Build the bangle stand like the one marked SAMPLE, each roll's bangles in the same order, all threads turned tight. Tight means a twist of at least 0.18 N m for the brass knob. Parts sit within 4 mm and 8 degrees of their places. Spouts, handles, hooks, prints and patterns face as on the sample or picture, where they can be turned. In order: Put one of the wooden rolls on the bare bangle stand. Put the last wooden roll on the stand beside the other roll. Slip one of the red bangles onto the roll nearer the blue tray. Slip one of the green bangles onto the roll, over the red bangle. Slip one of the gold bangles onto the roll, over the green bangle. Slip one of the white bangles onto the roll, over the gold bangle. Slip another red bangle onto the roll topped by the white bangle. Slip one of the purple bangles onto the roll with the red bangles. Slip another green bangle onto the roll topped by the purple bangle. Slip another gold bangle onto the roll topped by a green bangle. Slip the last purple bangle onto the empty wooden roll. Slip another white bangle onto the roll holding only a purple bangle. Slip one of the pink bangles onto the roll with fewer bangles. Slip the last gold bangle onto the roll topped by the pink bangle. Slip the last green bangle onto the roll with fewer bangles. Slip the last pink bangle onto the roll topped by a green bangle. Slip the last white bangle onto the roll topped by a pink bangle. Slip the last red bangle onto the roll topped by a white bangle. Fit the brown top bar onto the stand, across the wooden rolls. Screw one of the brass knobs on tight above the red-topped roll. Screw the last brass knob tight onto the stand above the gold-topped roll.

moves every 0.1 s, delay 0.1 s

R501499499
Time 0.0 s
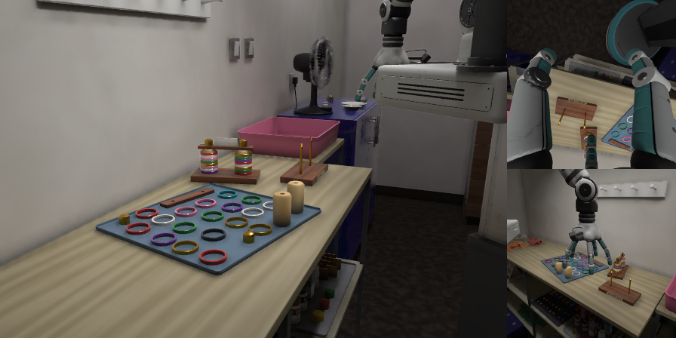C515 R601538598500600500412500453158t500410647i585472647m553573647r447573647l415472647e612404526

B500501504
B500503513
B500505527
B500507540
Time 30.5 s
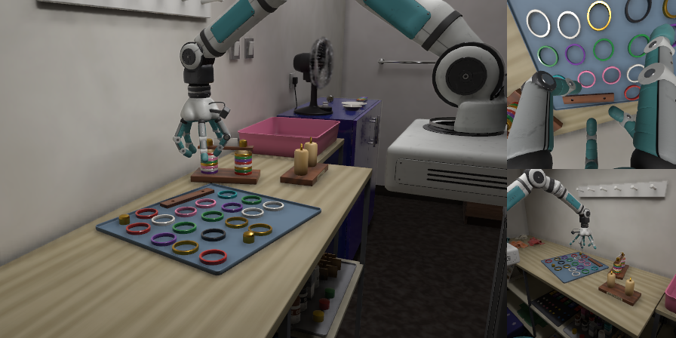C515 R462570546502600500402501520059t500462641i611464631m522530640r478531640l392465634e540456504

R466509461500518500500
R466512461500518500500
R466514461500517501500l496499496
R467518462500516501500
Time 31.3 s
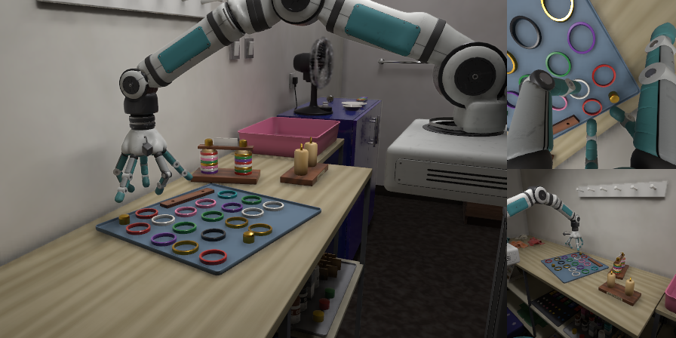C515 R432585514502600499421502561062t500461641i611464631m523532641r477532640l393465634e522477491

R491531489
R497523496
R500514499l497499497
R501507500
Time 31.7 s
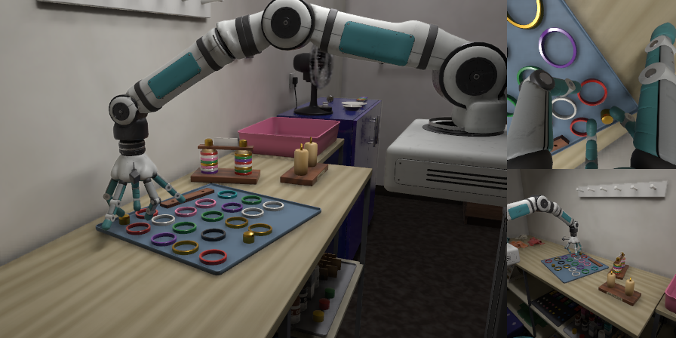C515 R428598509501600499422501563062t500461641i611464631m523532641r477532640l389464631e517489489

hold
hold
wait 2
R502499501500501500500
R503499502
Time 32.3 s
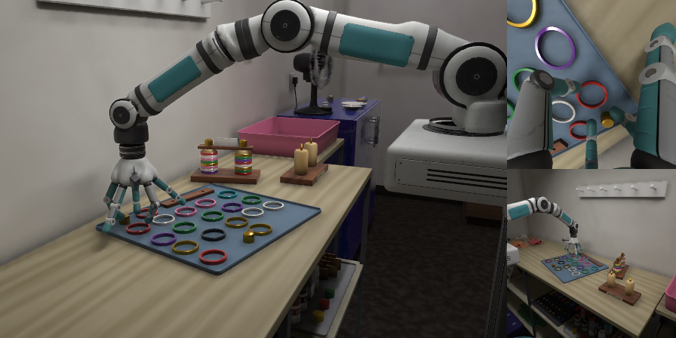C515 R428599509501600499422501563062t500461641i611464631m523532641r477532640l387464629e516490489

R503499502500500500500
hold
hold
R501505500
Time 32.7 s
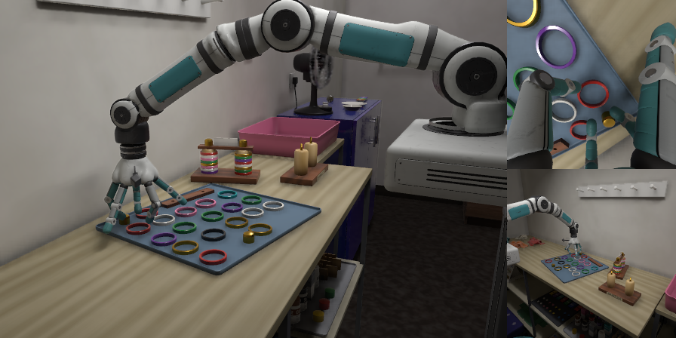C515 R428599510501600499423501563062t500461641i611464631m523532641r477532640l387464629e516490489

R501510500
R502512500
R501510500
R502510500
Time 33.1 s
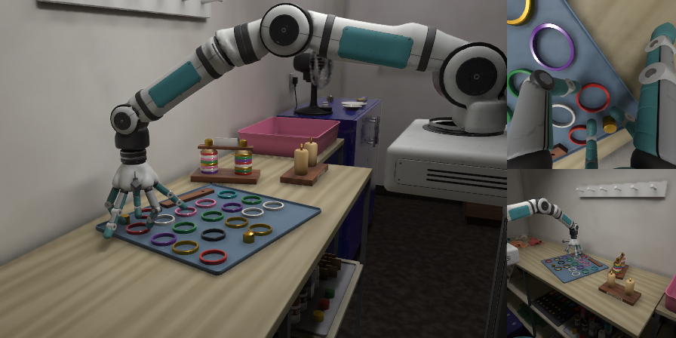C515 R428603510501600499423501563062t500461641i611464631m523532641r477532640l387464629e516493489

R502509500
R501504501
hold
hold
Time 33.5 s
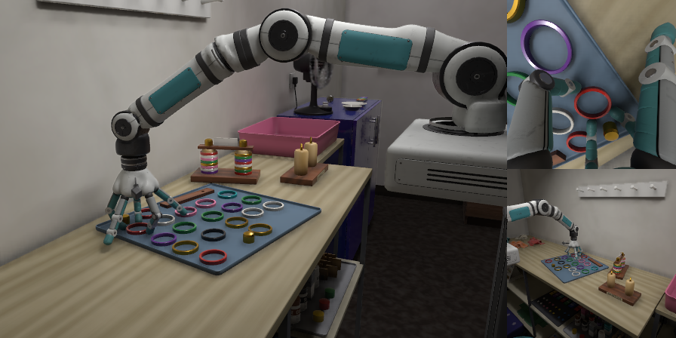C515 R428606510501600499423501563061t500461641i611464631m523531640r477531640l387464629e515495490

R502504501t500504496m498497496r502497496
R502505501t500507492m496495492r504494492
R502506501t500511493m497495494r503496494
R501504501t500506498i501500499m500500501r500500501
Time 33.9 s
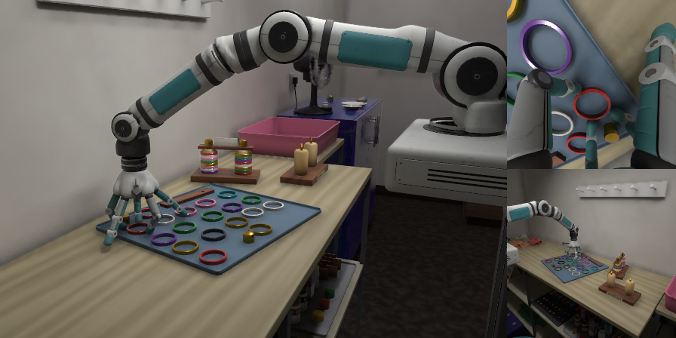C515 R428607510501600499423501563055t500463637i611464631m521529637r479528636l387464629e515496490

R501503501t500501503i500501500m499498501r501499501l502501502
R501502501i498501502l506502505
R501499501i497501502m499498500
R501494501t500503500i498500502m498497498r502497498l506502505
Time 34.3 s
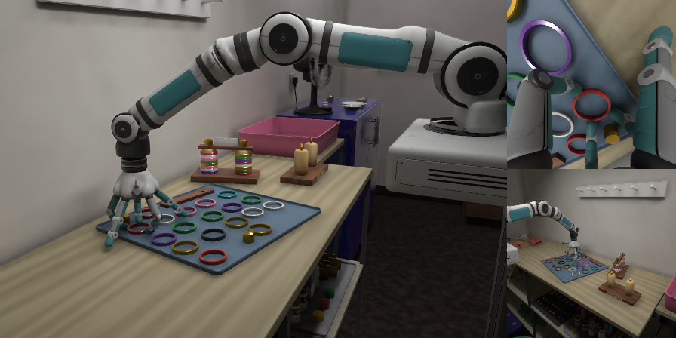C515 R428607510501600499423502563055t500463637i609465633m521529636r479528636l389464631e515496490

R502483501t500504498i498500501l506502505
R503471502l506502504
R508458507i499500501
R516452514t500504498i496502503l503501502
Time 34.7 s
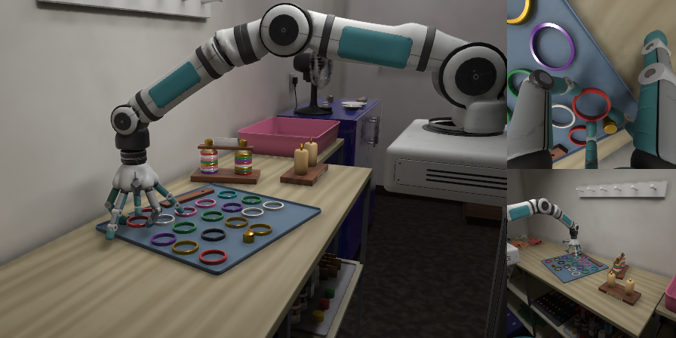C515 R428601510501600499423501563054t500464638i605466636m521528636r480528635l397467637e516491490

R524454522
R530461528i499501501
R534468532i498500501
R536472535
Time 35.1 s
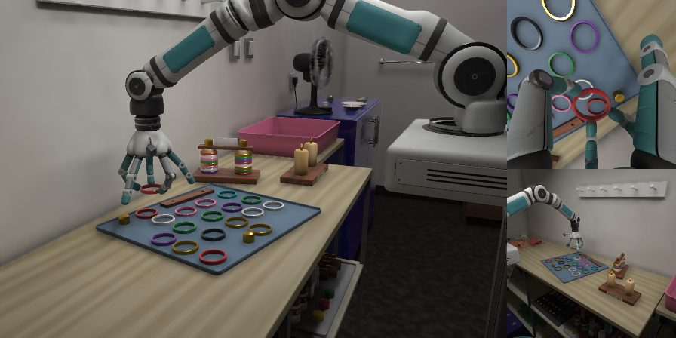C515 R438583519500600500423501563054t500464637i602467638m521528636r480528635l400468639e524472493

R538477537i499500500
R539481537i499501501r501498499
R540484538
R541486538
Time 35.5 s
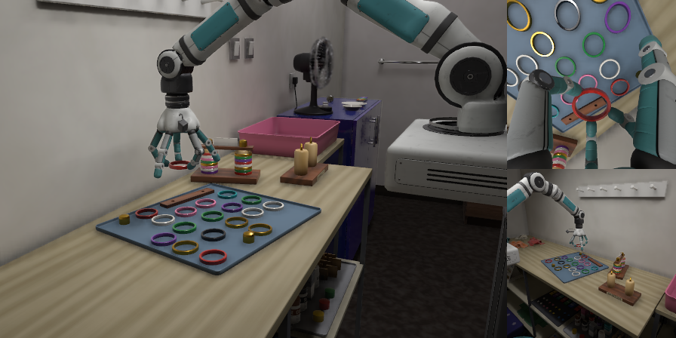C515 R453573534500600499423501563054t500464637i601467639m521528636r480528635l400468639e535460498

R541488539
R541490539
R541491539
R541492539
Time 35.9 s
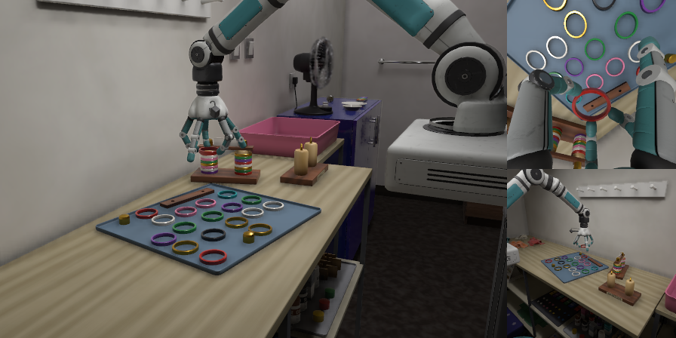C515 R471568551500600499423501563054t500464637i600468640m521528636r479528635l400468639e545452504

R541494539
R541494539
R542495538
R541495539
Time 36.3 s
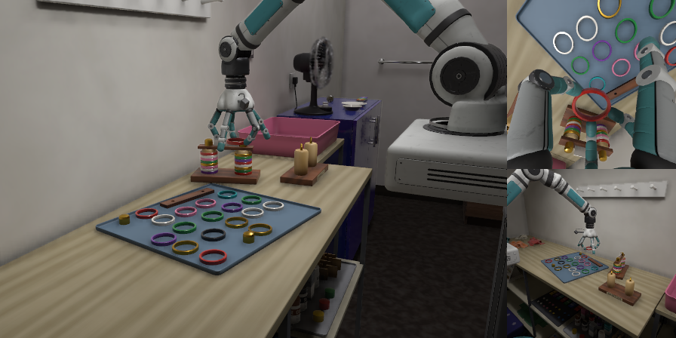C515 R489565567501600499423501563054t500464637i600468640m521528636r479528635l400468639e554449510

R541496539
R541497539
R541498539
R541499539
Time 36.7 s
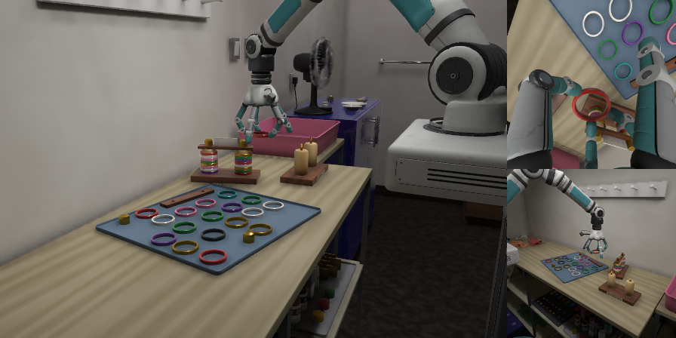C515 R506564584501600499423501563054t500464637i600468640m521528636r479528635l400468639e561448517

R541499538
R541500538
R541503538
R539507537
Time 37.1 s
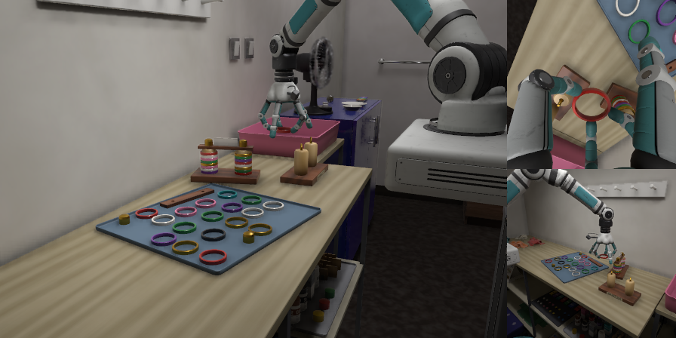C515 R524564601501600499423501563054t500464637i600468640m521528636r479528635l400468639e568451525

R531514529
R522520520
R512518510
R505513503
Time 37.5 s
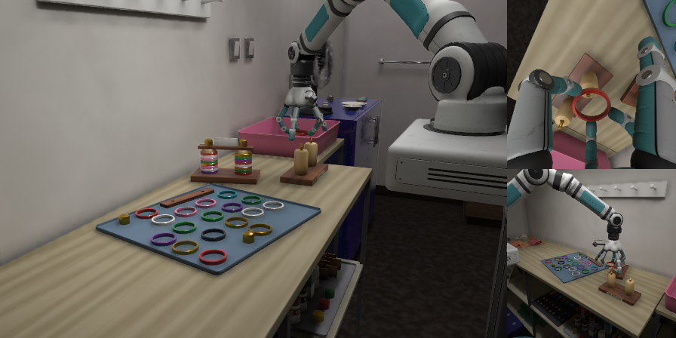C515 R538570614501600499423501563054t500464637i600468640m521528636r479528635l400468639e572457533

hold
R500501498
hold
hold
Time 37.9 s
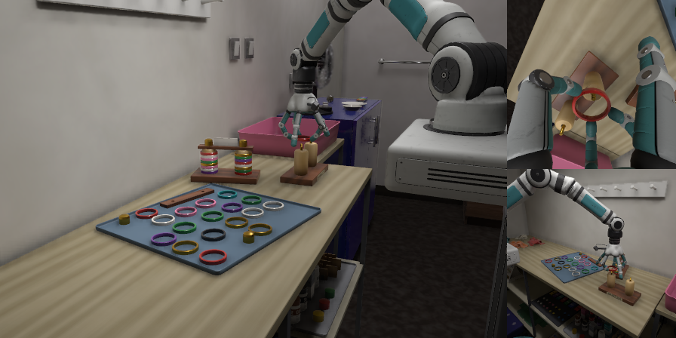C515 R539573615501600499423501563054t500464637i600468640m521528636r479528635l400468639e573459535

hold
hold
R500499498
R499499497
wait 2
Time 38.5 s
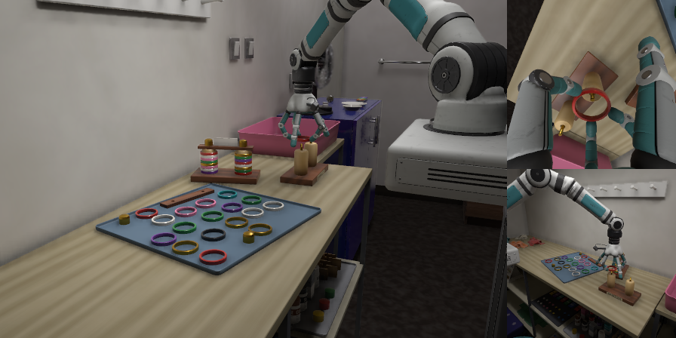C515 R539573615501600499423501563054t500464637i600468640m521528636r479528635l400468639e572459534

hold
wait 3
R500508500
R500517500
R500525499
